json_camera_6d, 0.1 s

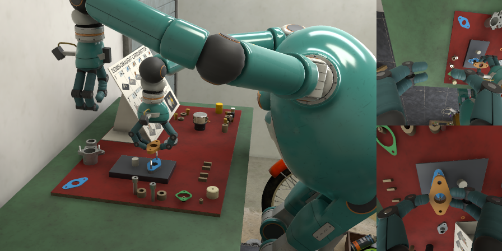R -99 68 1175, -2 92 38, -98 -9 19, 35, tips 0 -26 129, 12 26 130, -12 26 130. L -208 -43 899, -2 92 39, 15 -38 91, 40, tips 0 29 129, 12 -28 130, -12 -28 131. Base. Camera 610, 2 -92 -39
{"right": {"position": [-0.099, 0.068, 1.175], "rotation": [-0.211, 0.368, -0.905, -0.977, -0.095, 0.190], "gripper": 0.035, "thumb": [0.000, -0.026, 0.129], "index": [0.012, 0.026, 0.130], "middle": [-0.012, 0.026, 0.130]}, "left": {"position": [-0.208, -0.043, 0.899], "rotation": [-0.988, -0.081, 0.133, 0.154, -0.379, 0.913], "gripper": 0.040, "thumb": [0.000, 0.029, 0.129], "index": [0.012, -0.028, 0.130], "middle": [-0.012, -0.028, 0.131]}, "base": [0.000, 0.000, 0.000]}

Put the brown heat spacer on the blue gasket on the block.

{"right": {"position": [-0.101, 0.077, 1.178], "rotation": [-0.220, 0.368, -0.904, -0.975, -0.098, 0.197], "gripper": 0.020, "thumb": [0.000, -0.023, 0.128], "index": [0.012, 0.024, 0.129], "middle": [-0.012, 0.022, 0.129]}, "left": {"position": [-0.208, -0.044, 0.899], "rotation": [-0.988, -0.081, 0.133, 0.154, -0.379, 0.913], "gripper": 0.040, "thumb": [0.000, 0.029, 0.129], "index": [0.012, -0.028, 0.130], "middle": [-0.012, -0.028, 0.131]}, "base": [0.000, 0.000, 0.000]}
